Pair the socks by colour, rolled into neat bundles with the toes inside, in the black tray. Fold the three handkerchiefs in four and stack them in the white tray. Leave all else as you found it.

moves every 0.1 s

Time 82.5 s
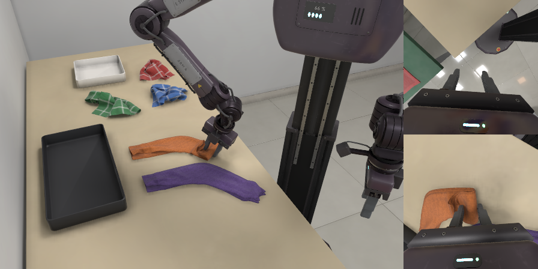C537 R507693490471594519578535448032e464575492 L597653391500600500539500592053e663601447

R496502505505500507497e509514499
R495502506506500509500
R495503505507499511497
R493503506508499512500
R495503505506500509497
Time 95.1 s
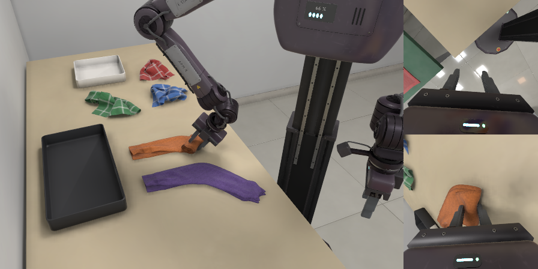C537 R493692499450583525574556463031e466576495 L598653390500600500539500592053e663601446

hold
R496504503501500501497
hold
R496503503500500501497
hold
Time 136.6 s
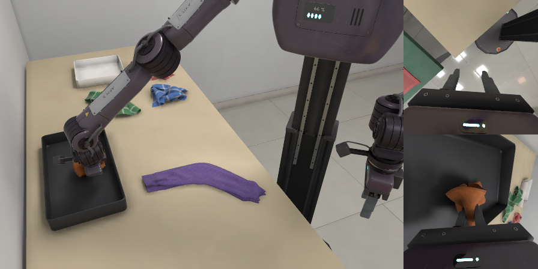C537 R407688470474573563472432568014e473584452 L597653390501600500539500592053e664601447

hold
R501497501501501500500
hold
hold
hold
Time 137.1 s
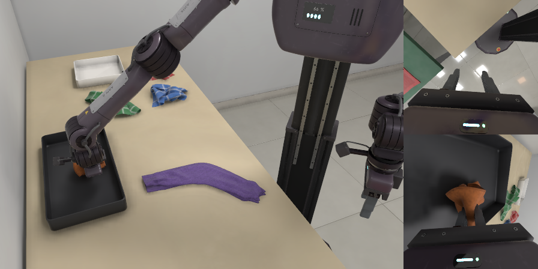C537 R407688470474571566473429566014e473584452 L597653391501600500539500592053e664601447

hold
hold
hold
hold
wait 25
R502497501500500501505e497499507
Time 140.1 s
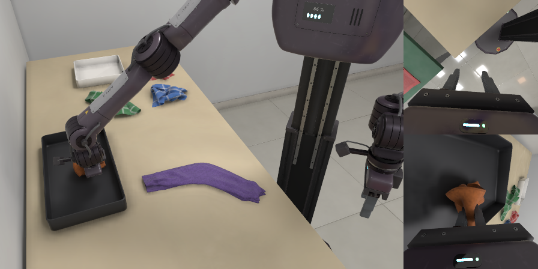C537 R407688470474571566473429566014e473584453 L597653391501600500539500592053e664601447

R503496500500500501523e495498511
R502495500500500500500e495498508
R502496499e497499505
R502496500e498499505
R503496499e498499504
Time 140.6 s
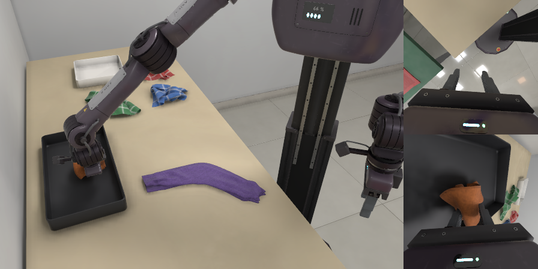C537 R408686469474571566473429566037e470583458 L597653391501600500539500592053e664601447

hold
R502497499
R502495497498500500500
R504494494496500499500
R505492493496500498500
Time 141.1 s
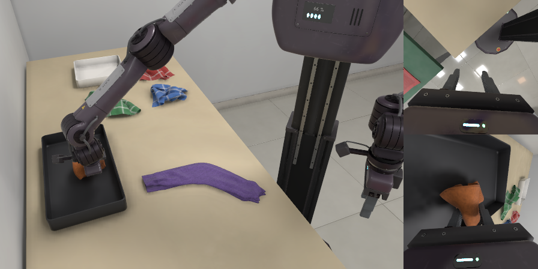C537 R408685467474573563473431568037e468582461 L597653391501600500539500592053e664601447

R505490492496500498500
R505489493496500498500
R504489495495500498503
R503489497491500497500
R502488499487501495506
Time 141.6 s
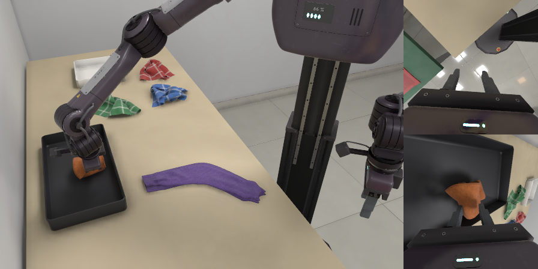C537 R410680464477580555470440574039e463576471 L597653391501600500539500592053e664601447

R502487500485501494500
R501486500484500494503
R501484502484500494500
R500482503485500494503
R499481504485500494500
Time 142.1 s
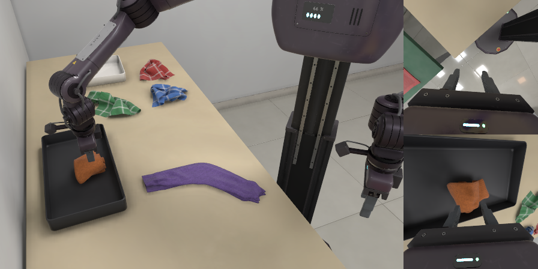C537 R410672464488595530465468588049e458563490 L597653391501600500539500592053e664601447

R499482505485500494500
R500488504491500496500
hold
hold
R501499500500500500500
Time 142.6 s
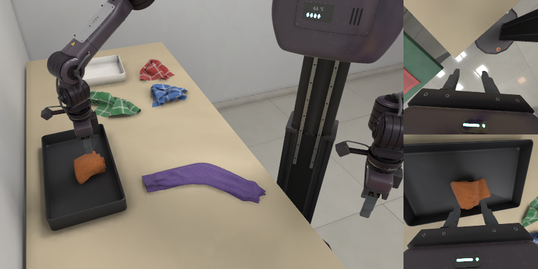C537 R409667466494598516463482591049e456555496 L597653391501600500539500592053e663601447

hold
hold
hold
R501499501498507500509
R499500502497515500517
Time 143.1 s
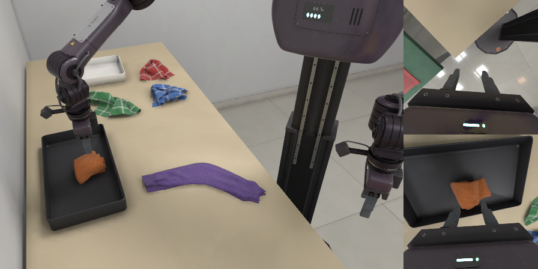C537 R409667466495599515470484594049e456555496 L597653391501600500539500592053e664601447

R498501502497518501500
R498501502497518501526
R499501502496518501500
R499502502496518500522
R499502502497517500500
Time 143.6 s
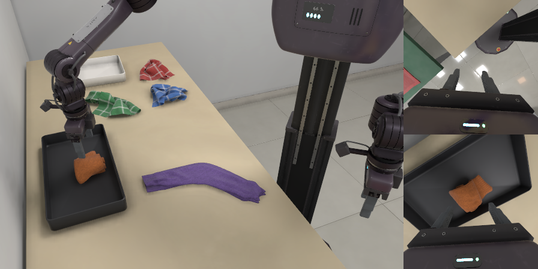C537 R407669467499600510505490599084e457556496 L597653391501600500539500592053e664601447

R500502501497517501509
R499502501497518501500
R500502501496518500508
R500503500496517500500
R500503501497517501509
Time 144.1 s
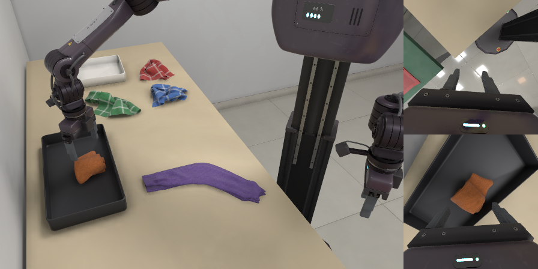C537 R406671467500600504538497593108e458558497 L597653391501600500539500592053e663601447

R501503500497517501500
R501503500497517501500
R501503500498517500500
R502503501499516500500
R502504500500516500500
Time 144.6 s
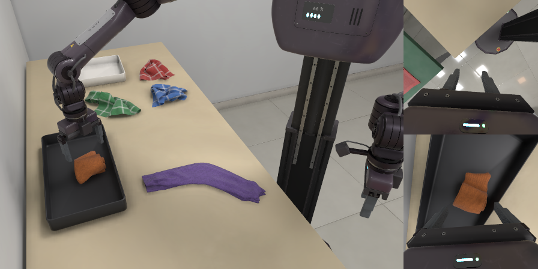C537 R406673466500600500565500576110e459561498 L597653391501600500539500592053e663601447

R501505501500515500500
R501505501500515500500
R502505501500516501500
R502506500500516501500
R502506501500515500500
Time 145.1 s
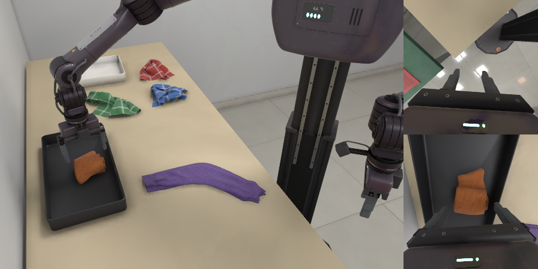C537 R406677466500600500585500552110e460565496 L597653391501600500539500592053e663601447

R501506500500515500500
R501506500500514500500
R502503501500509500500
R502500501
hold
hold
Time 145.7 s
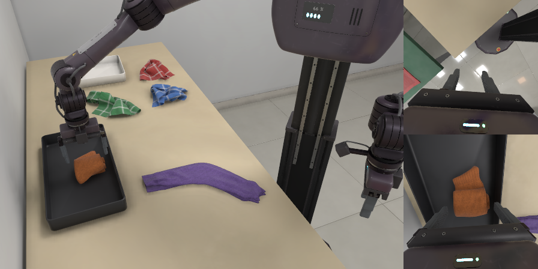C537 R406679466500600500593500537110e461568494 L597653391501600500539500592053e663601447

R501507500
R501516500
R502518500
R501516501
R501514501
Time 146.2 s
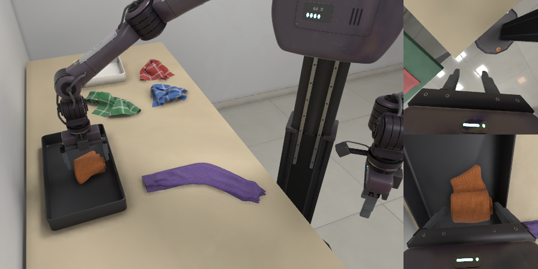C537 R406686466501600500593500537110e462574488 L597653391501600500539500592053e663601447

R502511501
R502508501
R502507500
R501504500
R501502500
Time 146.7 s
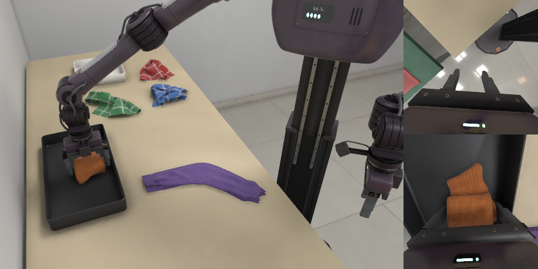C537 R406692466500600500593500538110e464578479 L597653391501600500539500592053e664601447

hold
hold
hold
R502498501500500500497
hold
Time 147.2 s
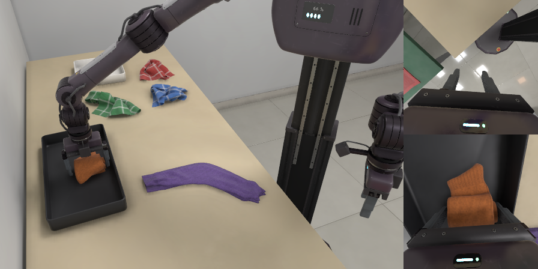C537 R406693466500600500593500538110e464578478 L597653391501600500539500592053e664601447

hold
R502498501500500501497
hold
R502498501500500500497
hold
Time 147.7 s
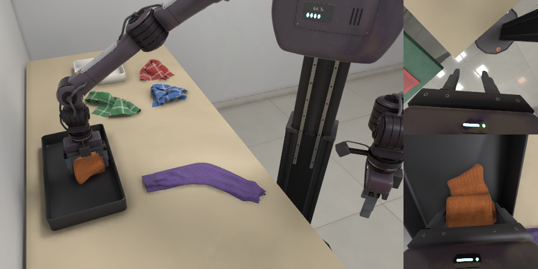C537 R406693467500600500593500538101e464578479 L597653391501600500539500592053e664601447

R503499500500500500497
hold
R502498501500500500497
hold
R502498500500500500497
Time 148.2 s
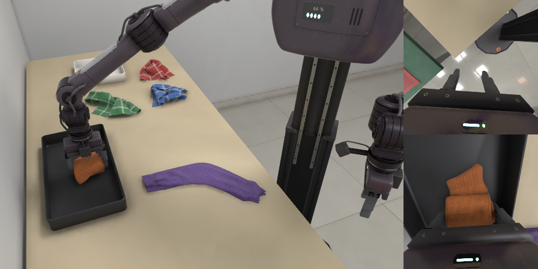C537 R406693466500600500593500538095e464578479 L597653391501600500539500592053e664601447

hold
R502499500500500501497
hold
R502498501500500500497
hold
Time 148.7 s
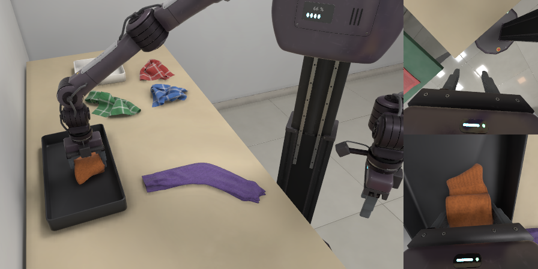C537 R406693466500600500593500538086e464578479 L597653391501600500539500592053e664601447

R502498500500500500497
hold
R502498501500500500497
hold
R502499501499500500497
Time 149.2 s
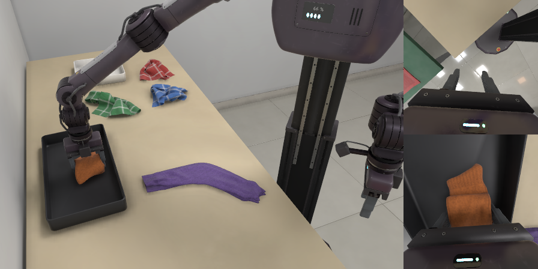C537 R406693466500600501593500538080e464578479 L597653391501600500539500592053e664601447

hold
R502498500500500500497
hold
R502498500500500501497
hold
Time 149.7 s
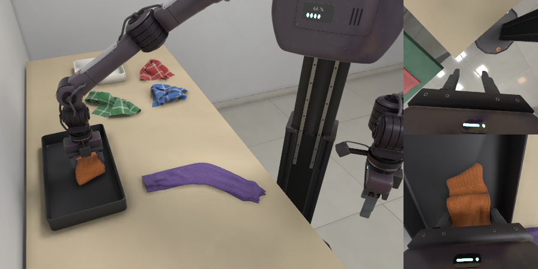C537 R406693466500600500593500538072e464578480 L597653391501600500539500592053e664601447

R502499502500500500497
R501498501
R502498500500500500497
hold
hold
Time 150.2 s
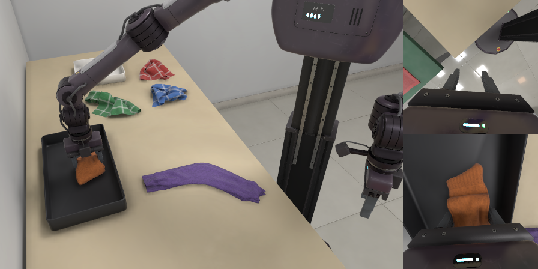C537 R406693466500600500593500538066e464578480 L597653391501600500539500592053e664601447

hold
hold
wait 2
R502493500
R502488499
R502485500
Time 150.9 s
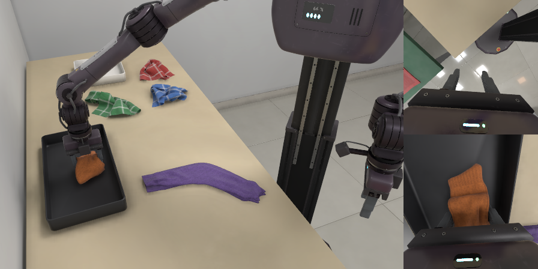C537 R406690466500600500593500538066e463576484 L597653391501600500539500592053e664601447

R503485500
R503485499
R503485499
R503485499
R503486499
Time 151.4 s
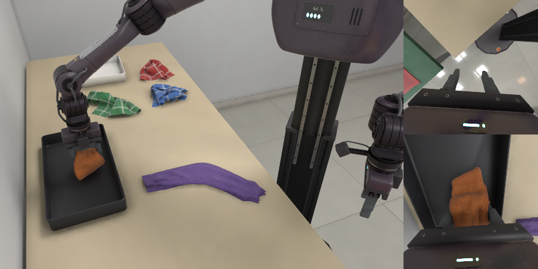C537 R407682465500600500593500538066e462571492 L597653391501600500539500592053e663601447

R502486499
R502486500
R503491500
hold
hold
hold
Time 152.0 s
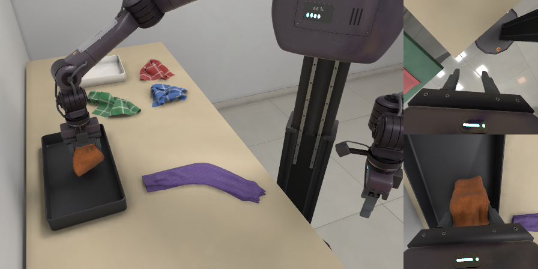C537 R407678465500600500593500537066e461567496 L597653391501600500539500592053e663601447

hold
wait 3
R504494494494500498500
R507490488489500496500
R508489486487500495500
R509491486486500494500
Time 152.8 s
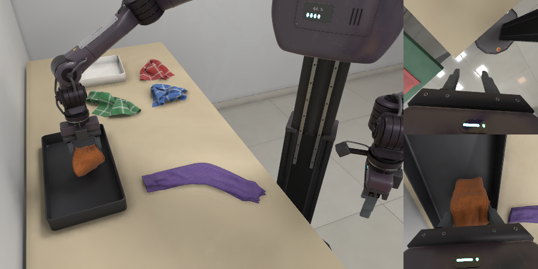C537 R409676462504599490593500537066e461566498 L597653391501600500539500592053e664601447

R509493486486500495500
R509495485487500495500
R510496485487500495500
R510496484487500495500
R510499484486500494500
